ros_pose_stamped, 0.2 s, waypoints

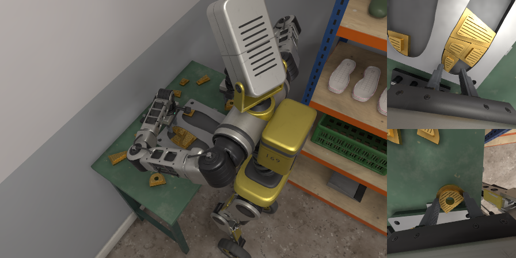R 251 -249 68, 0 0 -100, -100 -6 0, 52. L 423 0 62, 0 1 -100, -17 98 1, 36. Base. Camera -154 539 1169, 36 -43 -83, -83 -55 -8
right_pose: {position: {x: 0.2515, y: -0.2494, z: 0.0675}, orientation: {x: 0.729, y: -0.685, z: 0.001, w: 0.000}}
right_gripper: {position: 0.0520}
left_pose: {position: {x: 0.4231, y: 0.0003, z: 0.0621}, orientation: {x: 0.087, y: -0.996, z: -0.004, w: 0.001}}
left_gripper: {position: 0.0360}
base: {forward: 0.0000, left: 0.0000, turn_left: 0.000}

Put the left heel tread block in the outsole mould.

right_pose: {position: {x: 0.2510, y: -0.2003, z: 0.0685}, orientation: {x: 0.585, y: -0.811, z: -0.003, w: -0.002}}
right_gripper: {position: 0.0423}
left_pose: {position: {x: 0.4449, y: 0.0169, z: 0.0621}, orientation: {x: 0.057, y: -0.998, z: 0.001, w: 0.000}}
left_gripper: {position: 0.0420}
base: {forward: -0.0002, left: 0.0000, turn_left: 0.000}
